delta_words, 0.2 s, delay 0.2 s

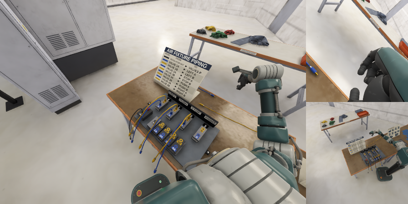R 530 428 487, 12 98 14, 47 -18 86, 15, tips 17 26 106, 17 68 108, 6 44 74, -10 40 66, -21 39 60. Base. Head -23 50. Camera 1537, 0 77 63, 100 0 0

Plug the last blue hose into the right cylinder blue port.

R down 43t500500500i500499500m500500500r500500499l500500500 B500500500 E500499
